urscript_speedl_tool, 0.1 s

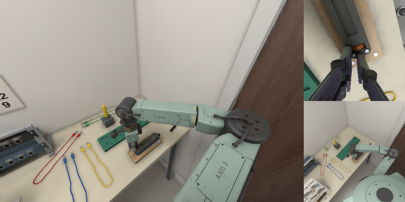R -93 508 332, 0 100 -1, 32 -1 -95, 8. Base. Camera 566, 0 57 82, 100 0 0

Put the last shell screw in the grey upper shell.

speedl(in_tool([0.000, 0.000, 0.000, 0.00, 0.00, 0.00]), a=5)
rq_move(212)
set_base([0.000, 0.000, 0.00])
